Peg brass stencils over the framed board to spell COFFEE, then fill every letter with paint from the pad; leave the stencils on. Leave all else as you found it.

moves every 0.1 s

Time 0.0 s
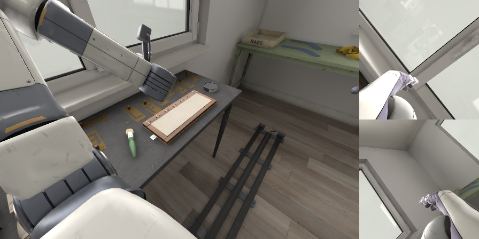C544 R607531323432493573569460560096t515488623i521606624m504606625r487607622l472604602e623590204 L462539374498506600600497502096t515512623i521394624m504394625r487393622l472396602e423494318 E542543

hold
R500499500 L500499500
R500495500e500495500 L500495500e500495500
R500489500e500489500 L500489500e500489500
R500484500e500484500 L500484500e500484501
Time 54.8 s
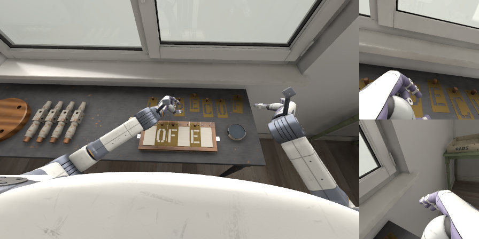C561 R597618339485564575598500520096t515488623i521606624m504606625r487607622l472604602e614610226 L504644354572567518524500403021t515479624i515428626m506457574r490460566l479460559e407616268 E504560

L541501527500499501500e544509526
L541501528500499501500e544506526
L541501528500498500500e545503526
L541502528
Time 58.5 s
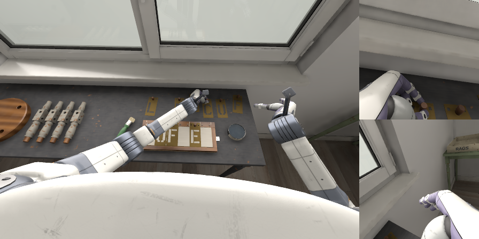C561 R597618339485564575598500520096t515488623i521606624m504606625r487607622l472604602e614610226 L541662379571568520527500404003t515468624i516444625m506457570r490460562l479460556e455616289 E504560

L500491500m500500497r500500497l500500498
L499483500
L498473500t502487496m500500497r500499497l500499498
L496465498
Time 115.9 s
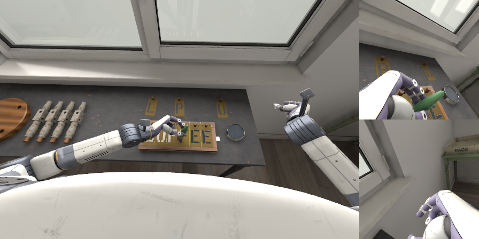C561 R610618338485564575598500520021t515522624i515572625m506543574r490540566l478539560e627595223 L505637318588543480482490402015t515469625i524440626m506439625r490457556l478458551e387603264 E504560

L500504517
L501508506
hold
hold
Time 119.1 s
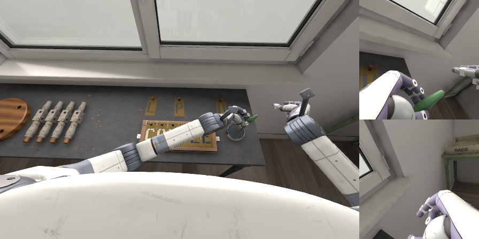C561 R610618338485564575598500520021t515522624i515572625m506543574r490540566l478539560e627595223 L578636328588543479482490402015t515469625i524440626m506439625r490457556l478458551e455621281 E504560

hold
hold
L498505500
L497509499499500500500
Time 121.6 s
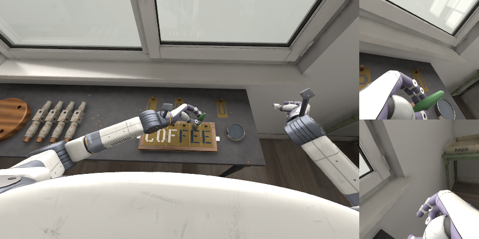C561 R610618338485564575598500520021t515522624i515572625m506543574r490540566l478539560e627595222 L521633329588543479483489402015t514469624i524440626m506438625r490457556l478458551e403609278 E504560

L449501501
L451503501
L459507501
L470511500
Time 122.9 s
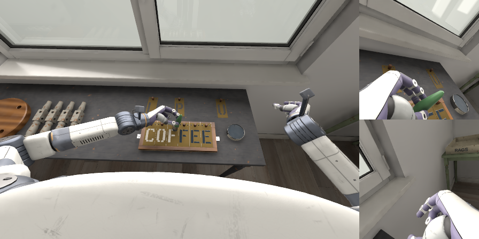C561 R610618338485564575598500520021t515522624i515572625m506543574r490540566l478539560e627595223 L499637329588544479482489402015t514469624i524440626m505438625r490457556l478458551e384592276 E504560

L501507500500501501500
L500507499
L499505500
L499502500
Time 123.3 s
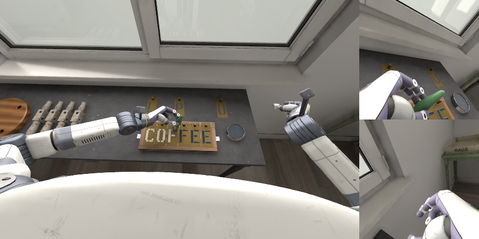C561 R610618338485564575598500520021t515522624i515572625m506543574r490540566l478539560e627595223 L499638329587544478481489402015t515469624i524440626m505439625r490457556l478458551e384592277 E504560

L499497500
L495496500
L487497500
L486501500
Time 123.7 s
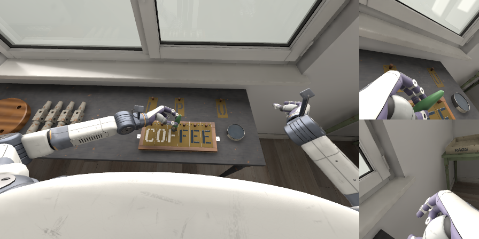C561 R610618338485564575598500520021t515522624i515572625m506543574r490540566l478539560e627595222 L497637329587544478482489402015t515469624i524440626m505439625r490457556l478458551e382590276 E504560

L492505500
L498507500
hold
L500502499
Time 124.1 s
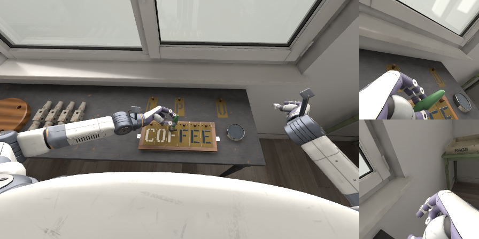C561 R610618338485564575598500520021t515522624i515572625m506543574r490540566l478539560e627595223 L495638330587544479481489402015t516469624i524440626m505439625r490457556l478458551e381588277 E504560

L499497499
L495495498
L489497495
L488501494
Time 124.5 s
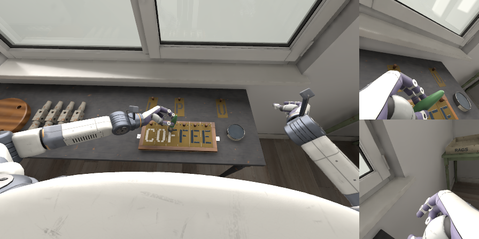C561 R610618338485564575598500520021t515522624i515572625m506543574r490540566l478539560e627595222 L493637328587544478482489402015t515469624i524440626m505439625r490457556l478458551e379586276 E504560

L493506497
L499507499
L501504501
L500501500
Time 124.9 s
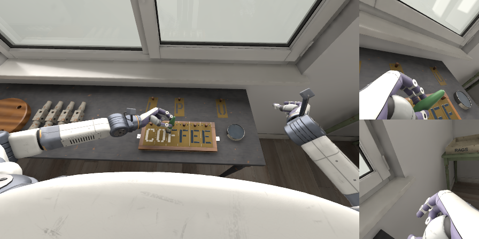C561 R610618338485564575598500520021t515522624i515572625m506543574r490540566l478539560e627595223 L491638328587544478482489402015t516469624i524440626m505439625r490457556l478458551e379585276 E504560

L499496500
L505494493
L515496483
L516502480
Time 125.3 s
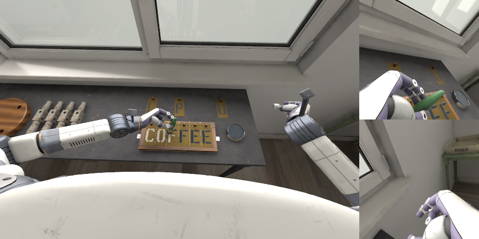C561 R610618338485564575598500520021t515522624i515572625m506543574r490540566l478539560e627595222 L494637324587544478481489402015t515469624i524440626m505439625r490457556l478458551e379589271 E504560

L509506489
L503507498
hold
L499501500
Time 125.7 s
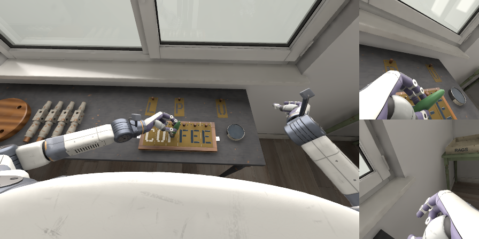C561 R610618338485564575598500520021t515522624i515572625m506543574r490540566l478539560e627595223 L496638322587544479482489402015t516469624i524440626m505439625r490457556l478458551e381593269 E504560

L498497499
L493495499
L485496500
L483501501
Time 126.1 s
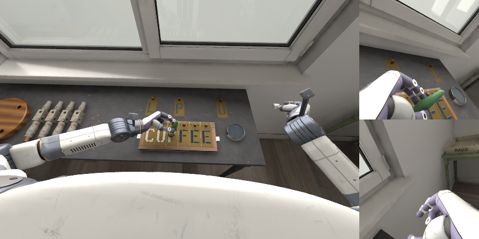C561 R610618338485564575598500520021t515522624i515572625m506543574r490540566l478539560e627595223 L493637321587544478482489402015t515469624i524440626m505439625r490457556l478458551e379590269 E504560

L490506500
L497507500
hold
L500500500
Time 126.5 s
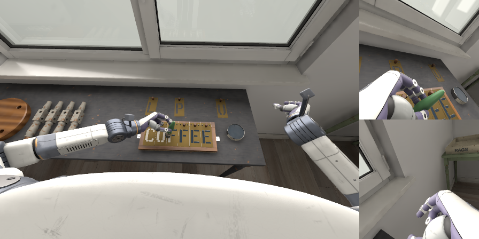C561 R610618338485564575598500520021t515522624i515572625m506543574r490540566l478539560e627595223 L491638322587544478482489402015t516469624i524440626m505439625r490457556l478458551e377588269 E504560

L500496500
L500494494
L500496483
L500502480
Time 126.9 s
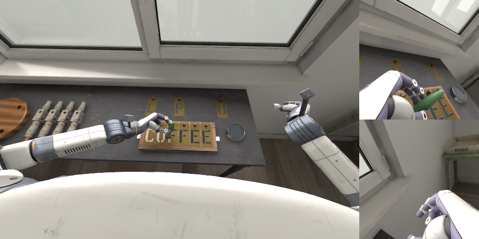C561 R610618338485564575598500520021t515522624i515572625m506543574r490540566l478539560e627595222 L491637318587544478481489402015t515469624i524440626m505439625r490457556l478458551e377588265 E504560

L500506488
L501507497
hold
L500500501t500479493i497512496
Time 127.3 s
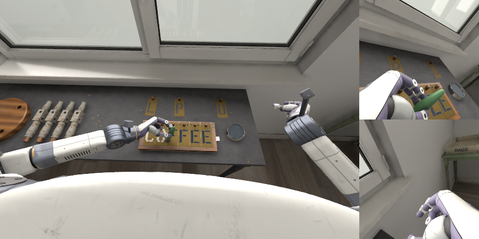C561 R610618338485564575598500520021t515522624i515572625m506543574r490540566l478539560e627595222 L491638316587544478481489402015t516469624i524440626m505439625r490457556l478458551e377590263 E504560

L499496500
L491493499
L478494496
L475497496
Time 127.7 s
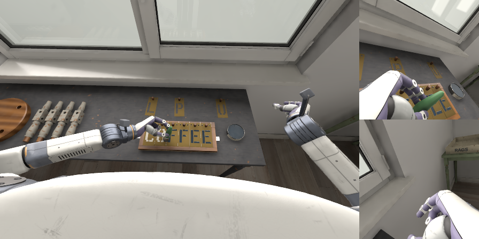C561 R610618338485564575598500520021t515522624i515572625m506543574r490540566l478539560e627595222 L487636315587544478482489402015t514469624i523440626m505439625r490457556l478458551e374585263 E504560

L485499497
hold
hold
hold
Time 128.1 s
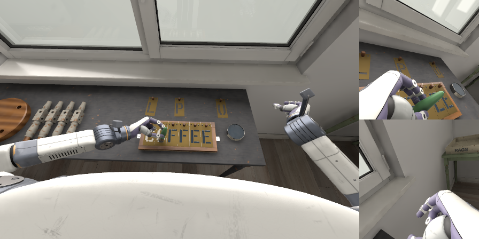C561 R610618338485564575598500520021t515522624i515572625m506543574r490540566l478539560e627595222 L483636314587544478482489402015t514469624i523440626m505439625r490457556l478458551e372581263 E504560

hold
L501501500499499499500
L501503500
L500507499
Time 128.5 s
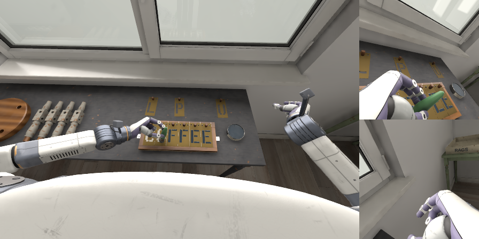C561 R610618338485564575598500520021t515522624i515572625m506543574r490540566l478539560e627595223 L484637314588543479482488402015t514469624i523440626m505439625r490457556l478458551e372582262 E504560

L500509499
L500507500
L499504500500500500500
L499500499
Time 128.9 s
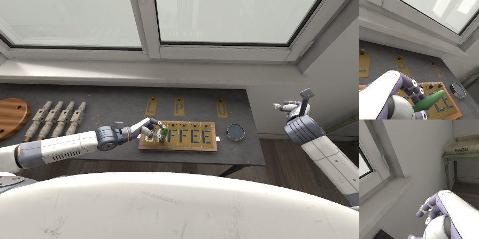C561 R610618338485564575598500520021t515522624i515572625m506543574r490540566l478539560e627595223 L484638314588543479482489402015t515469624i523440626m505439625r490457556l478458551e372582263 E504560

L499496501
L501496509
L503498517
L503504514
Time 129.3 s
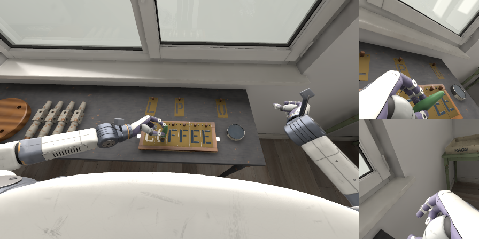C561 R610618338485564575598500520021t515522624i515572625m506543574r490540566l478539560e627595223 L484637318588543479482488402015t514469624i523440626m505439625r490457556l478458551e373581266 E504560

L501507506
L500506500
L498503499
L498499499
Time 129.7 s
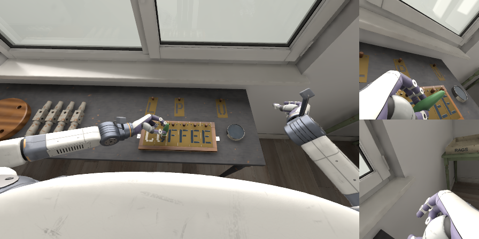C561 R610618339485564575598500520021t515522624i515572625m506543574r490540566l478539560e627595223 L485638319588542479482489402015t515469624i523440626m505439625r490457556l478458551e374582268 E504560

L499495502
L500496511
L501498519
L501504515
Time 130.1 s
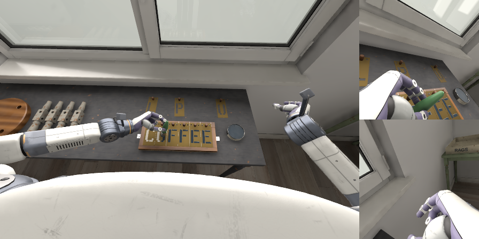C561 R610618338485564575598500520021t515522624i515572625m506543574r490540566l478539560e627595223 L484637323588543479482488402015t514469624i523440626m505439625r490457556l478458551e374580272 E504560

L500507506
L500506500
L499503499
L499499499
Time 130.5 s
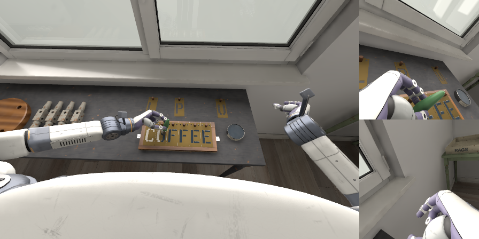C561 R610618339485564575598500520021t515522624i515572625m506543574r490540566l478539560e627595223 L485638325588543479482489402015t515469624i523440626m505439625r490457556l478458551e375580274 E504560

L499496501
L498496509
L498498516
L498503513
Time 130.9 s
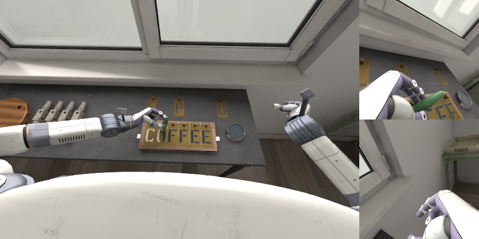C561 R610618338485564575598500520021t515522624i515572625m506543574r490540566l478539560e627595223 L484637328588543479482488402015t514469624i523440626m505439625r490457556l478458551e375577277 E504560

L500507505
L500506501
L499504499
L498500499
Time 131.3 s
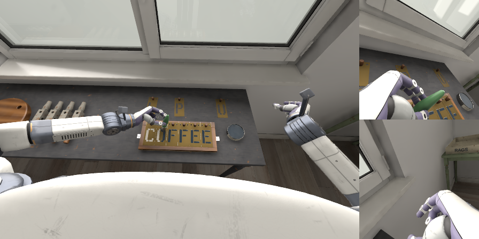C561 R610618339485564575598500520021t515522624i515572625m506543574r490540566l478539560e627595223 L484638330588542479482489402015t515469624i523440626m505439625r490457556l478458551e376577279 E504560

L496496499
L488496499
L481499498
L484504498
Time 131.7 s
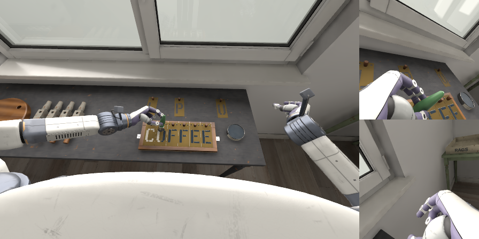C561 R610618338485564575598500520021t515522624i515572625m506543574r490540566l478539560e627595222 L480637329588543479482488402015t514469624i523440626m505439625r490457556l478458551e374572278 E504560

L493507499
L500506500
hold
L500500499
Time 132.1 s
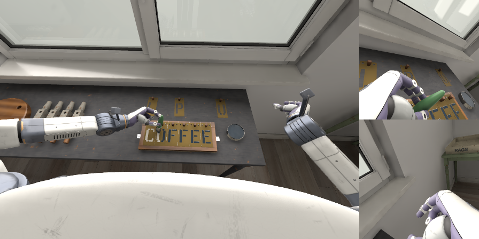C561 R610618338485564575598500520021t515522624i515572625m506543574r490540566l478539560e627595223 L478638329588542479482489402015t515469624i523440626m505439625r490457556l478458551e374571279 E504560

L498496498
L497496491
L497499484
L497504487
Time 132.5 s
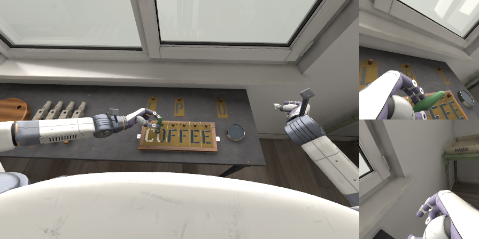C561 R610618338485564575598500520021t515522624i515572625m506543574r490540566l478539560e627595222 L477637325588543479482488402015t514469624i523440626m505439625r490457556l478458551e372571275 E504560

L499507494
L500506500
L500503500
L499499500
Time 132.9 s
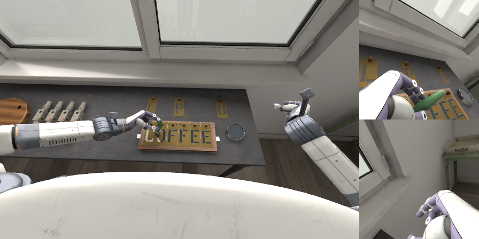C561 R610618338485564575598500520021t515522624i515572625m506543574r490540566l478539560e627595223 L477638324588543479482489402015t515469624i523440626m505439625r490457556l478458551e372572274 E504560

L499495498
L499495490
L499498482
L499504485
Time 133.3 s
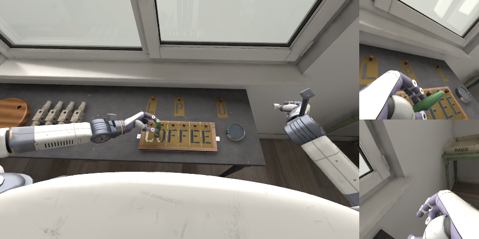C561 R610618338485564575598500520021t515522624i515572625m506543574r490540566l478539560e627595222 L477637320588543479482488402015t514469624i523440626m505439625r490457556l478458551e370571270 E504560

L500507493
L500506500
hold
L499499500
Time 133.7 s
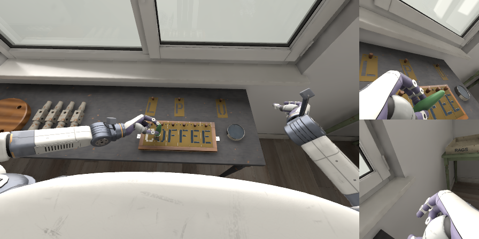C561 R610618338485564575598500520021t515522624i515572625m506543574r490540566l478539560e627595223 L477638319588543479482489402015t515469624i523440626m505439625r490457556l478458551e370573270 E504560

L499495498
L502495492
L505499487
L504504490
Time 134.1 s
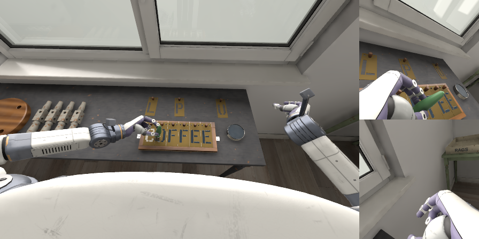C561 R610618338485564575598500520021t515522624i515572625m506543574r490540566l478539560e627595222 L477637315588543479482488402015t514469624i523440626m505439625r490457556l478458551e370573266 E504560

L502507496
L500506500
L499504500
L499500500
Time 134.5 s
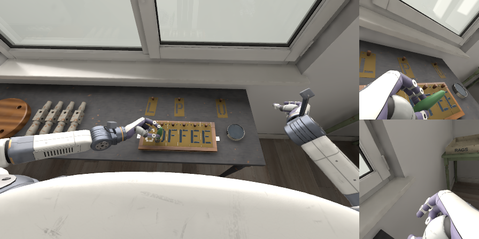C561 R610618338485564575598500520021t515522624i515572625m506543574r490540566l478539560e627595223 L478638315588542479482489402015t515469624i523440626m505439625r490457556l478458551e370575266 E504560

L497496500
L485495501
L476495503
L481498502
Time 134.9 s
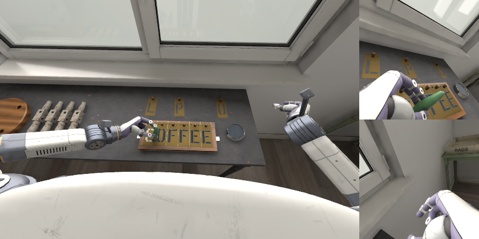C561 R610618338485564575598500520021t515522624i515572625m506543574r490540566l478539560e627595222 L473636315588543479482488402015t514469624i523440626m505439625r490457556l478458551e368568266 E504560

hold
L499500500
Lt503480493i499512496m500508497
hold
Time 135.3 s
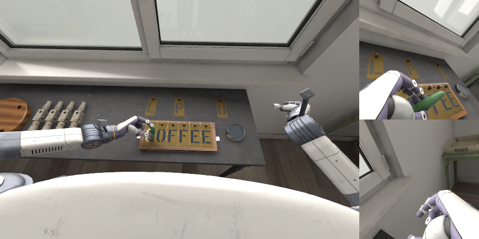C561 R610618338485564575598500520021t515522624i515572625m506543574r490540566l478539560e627595223 L471636315588543479482488402015t514469624i524440626m505438625r490457556l478458551e368567267 E504560

hold
hold
L501501500499500501500
L501502501
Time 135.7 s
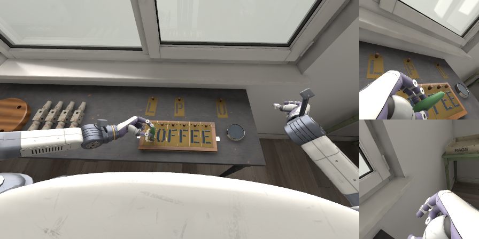C561 R610618338485564575598500520021t515522624i515572625m506543574r490540566l478539560e627595223 L471637315588543479482488402015t514469624i525440626m505438625r490457556l478458551e368567267 E504560

L500505501499500501500
L499508501
L500506500
L499503499
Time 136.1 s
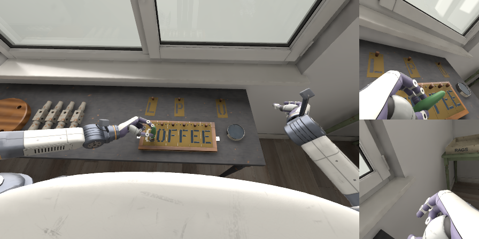C561 R610618338485564575598500520021t515522624i515572625m506543574r490540566l478539560e627595223 L471638316587543478482487402015t515469624i525440626m506438625r490457556l478458551e368568268 E504560

L498499500
L497495500
L491495497
L486499494
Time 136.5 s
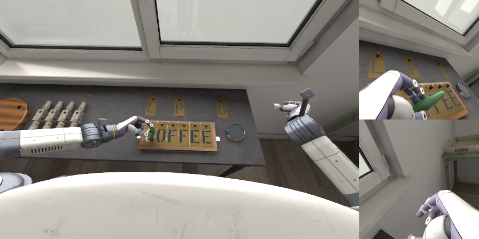C561 R610618338485564575598500520021t515522624i515572625m506543574r490540566l478539560e627595222 L469637315587544478482487402015t514469624i525440626m505438625r490457556l478458551e367565267 E504560

L489504495
L496508498
L500506500
hold
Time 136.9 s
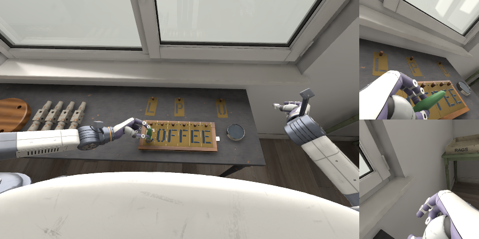C561 R610618338485564575598500520021t515522624i515572625m506543574r490540566l478539560e627595223 L467638314587543478482487402015t515469624i525440626m505439625r490457556l478458551e367565266 E504560

L499499500
L497495500
L492495505
L488498509
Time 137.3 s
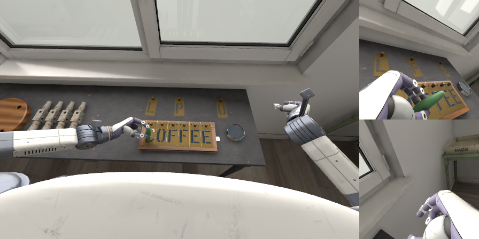C561 R610618338485564575598500520021t515522624i515572625m506543574r490540566l478539560e627595223 L465637315587544478483487402015t515469624i525440626m505438625r490457556l478458551e367563266 E504560

L490504507
L496508503
hold
hold
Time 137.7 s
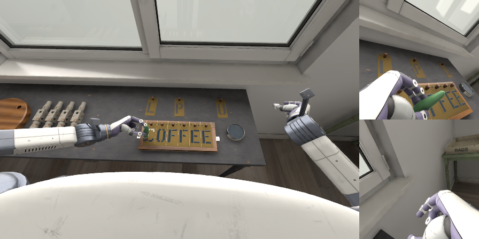C561 R610618338485564575598500520021t515522624i515572625m506543574r490540566l478539560e627595223 L463638317587544478482487402015t515469624i525440626m505439625r490457556l478458551e367562267 E504560

L500498499
L499494501
L499494509
L499498516
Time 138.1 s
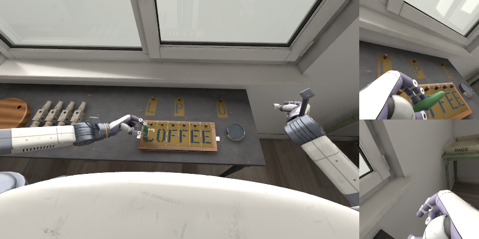C561 R610618338485564575598500520021t515522624i515572625m506543574r490540566l478539560e627595223 L463637318587544478483487402015t515469624i525440626m505438625r490457556l478458551e367561267 E504560

L500504513t503480493i497513495
L500508506
L499506501
hold
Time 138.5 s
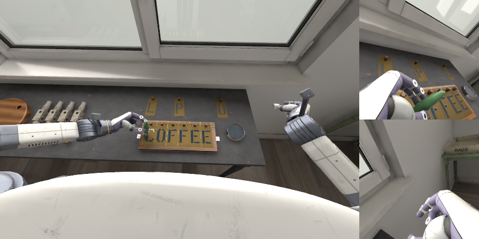C561 R610618338485564575598500520021t515522624i515572625m506543574r490540566l478539560e627595222 L463638321587544478482487402015t515469624i525440626m505439625r490457556l478458551e368562270 E504560

L499498499
L500494501
L500494510
L500498518
